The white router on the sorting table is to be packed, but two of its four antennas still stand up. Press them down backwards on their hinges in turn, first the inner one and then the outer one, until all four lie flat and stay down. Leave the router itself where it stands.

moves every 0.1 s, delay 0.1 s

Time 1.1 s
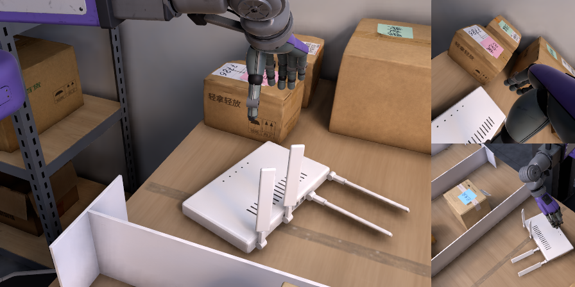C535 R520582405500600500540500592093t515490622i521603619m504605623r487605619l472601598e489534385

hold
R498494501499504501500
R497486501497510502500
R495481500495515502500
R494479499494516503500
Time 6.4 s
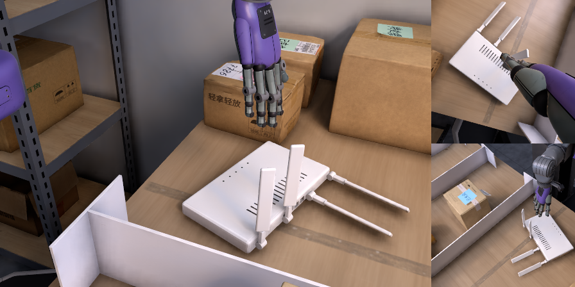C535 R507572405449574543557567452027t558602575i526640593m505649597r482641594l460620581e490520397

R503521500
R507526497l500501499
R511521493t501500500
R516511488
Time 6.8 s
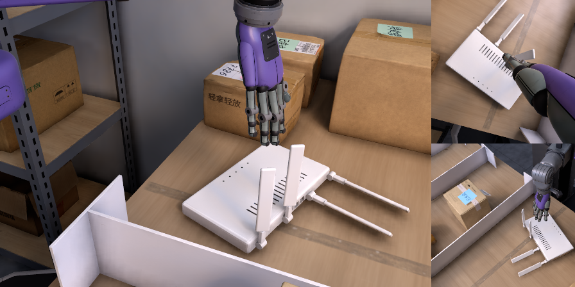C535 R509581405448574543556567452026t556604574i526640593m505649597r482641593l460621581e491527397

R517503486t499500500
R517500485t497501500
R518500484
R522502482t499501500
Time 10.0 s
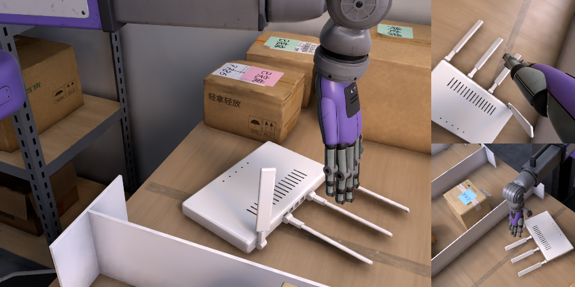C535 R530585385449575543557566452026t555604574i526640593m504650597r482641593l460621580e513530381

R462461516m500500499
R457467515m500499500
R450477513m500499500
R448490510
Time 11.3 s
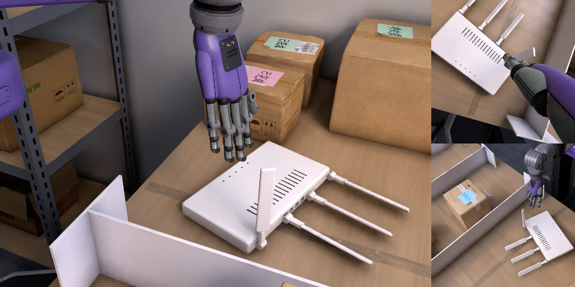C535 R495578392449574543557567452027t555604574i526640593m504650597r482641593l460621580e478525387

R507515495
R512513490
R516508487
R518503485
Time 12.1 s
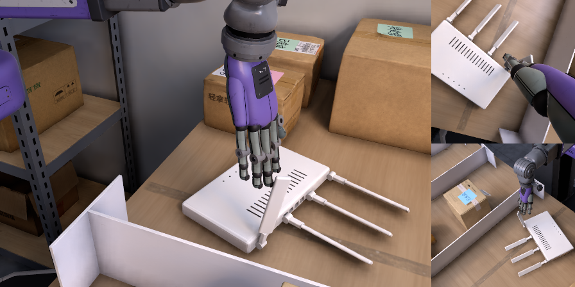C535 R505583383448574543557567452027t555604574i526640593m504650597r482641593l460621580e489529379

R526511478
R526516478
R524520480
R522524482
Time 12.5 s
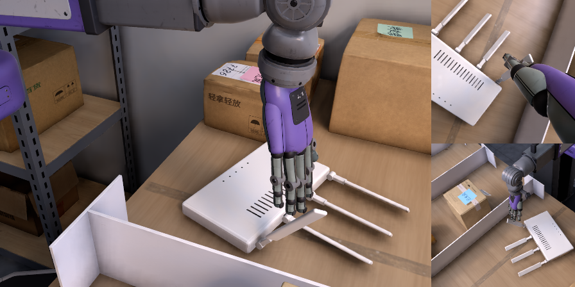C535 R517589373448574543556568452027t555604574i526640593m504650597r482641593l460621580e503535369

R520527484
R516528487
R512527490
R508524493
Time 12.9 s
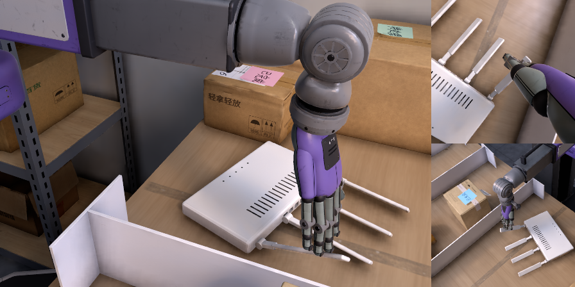C535 R524599367448574543556568452027t555604574i526640593m504650597r482641593l460621580e509542364

R505522495
R504517497
R502514499
R501510500
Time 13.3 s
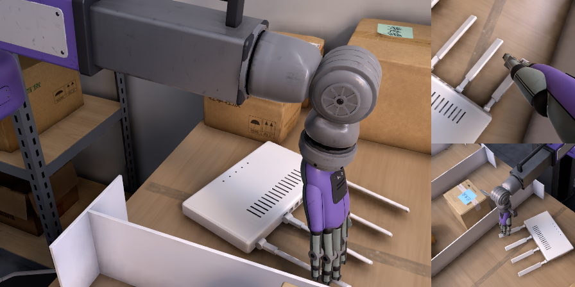C535 R527608364448574543556567452027t555604574i526640593m504650597r482641593l460621580e512550362

R500508500
R500504500
Rm500498502
hold
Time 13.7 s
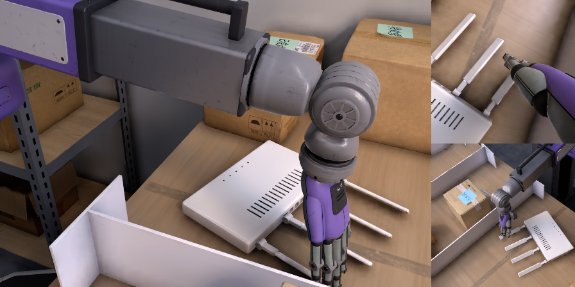C535 R528612364449574543557567452027t555604574i526640593m505650597r482641593l460621580e512553362

Rm500499501
R499500501m500500499
hold
hold
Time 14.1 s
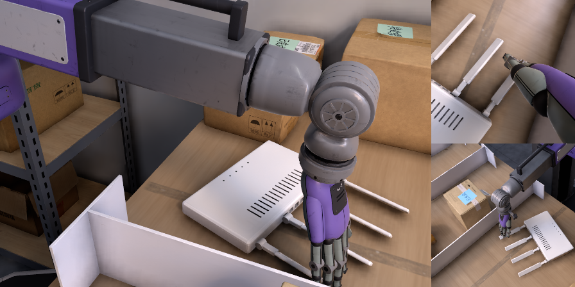C535 R528612364449574543557567452026t555604574i526640593m505650597r482641593l460621580e512553362

R499500501m499499501
hold
Rm499500501
hold
Rm499499501
Rm499500501
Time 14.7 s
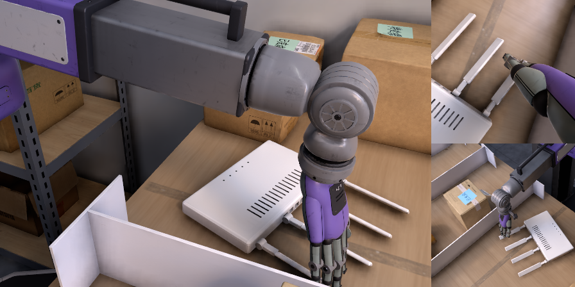C535 R528612364449574543557567452027t555604574i526640593m504650596r482641593l460621580e512554362

R499495502
R497487503
R495476505m500501499
R491466507
R488458510m501500500
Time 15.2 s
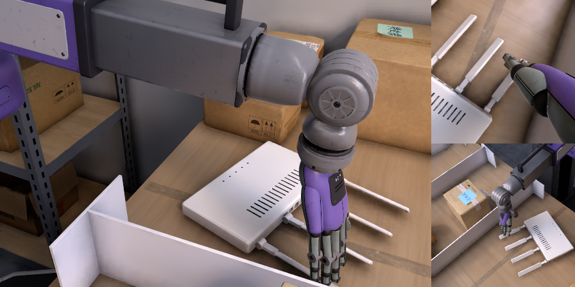C535 R527607365449574543557567452027t555604574i526640593m504650597r482641593l460621580e511549363

R484454514
R481454517m500499501
R477454520m500500499
R476458521m500499500
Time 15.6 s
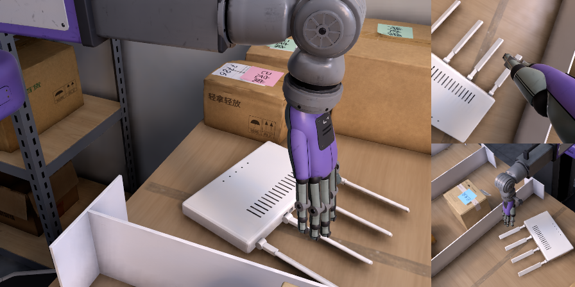C535 R521589370449575543557566451027t555604574i526640593m505650597r482641593l460621580e504534368

R476462520
R479469518m500500501
R484477514
R490486510
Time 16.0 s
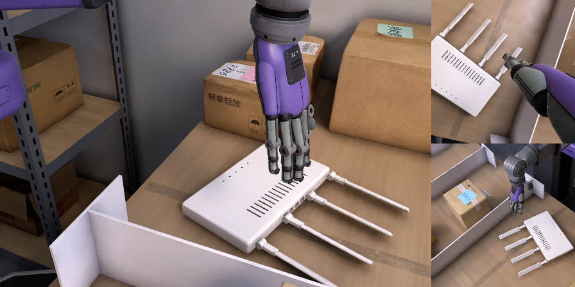C535 R511574378449575543557566451026t555604574i526640593m504650597r482641593l460621580e495521375

hold
Rm500501499
Rm500500499
hold
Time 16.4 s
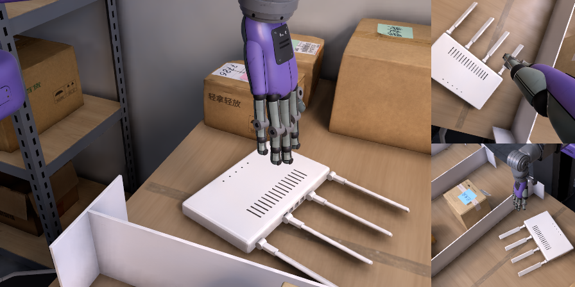C535 R509570380449574543557567452027t555604574i526640593m504650597r482641593l460621580e493519377

hold
hold
Rm500500501
R500499500
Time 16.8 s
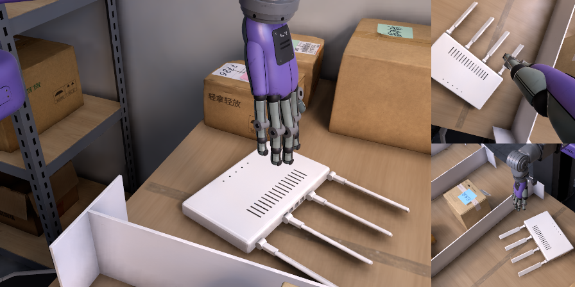C535 R509570380449574543557567452026t555604574i526640593m504650596r482641593l460621580e493519376

hold
hold
Rm500501499
hold
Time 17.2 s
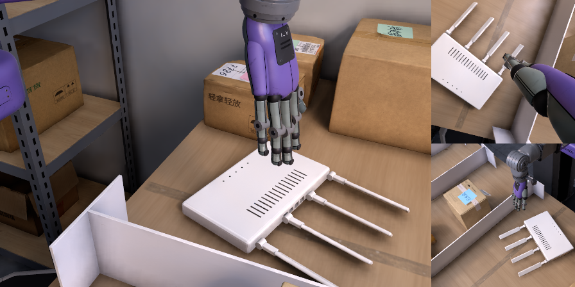C535 R509570380449574543557567452026t555604574i526640593m504650597r482641593l460621580e493519376

hold
hold
hold
hold
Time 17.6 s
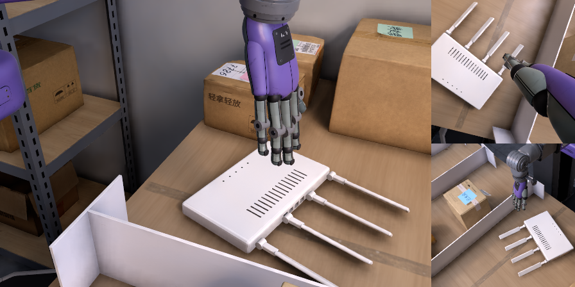C535 R509570380449574543557567452027t555604574i526640593m504651596r482641593l460621580e493519376

hold
hold
hold
hold
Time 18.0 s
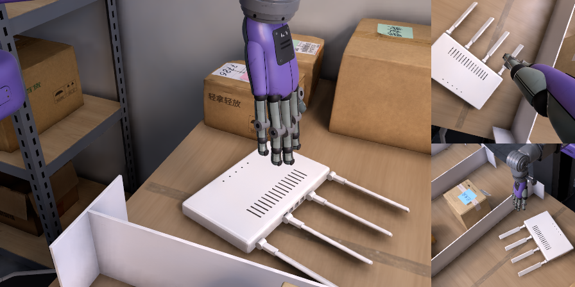C535 R509570380449574543557567452027t555604574i526640593m504651596r482641593l460621580e493519376

done
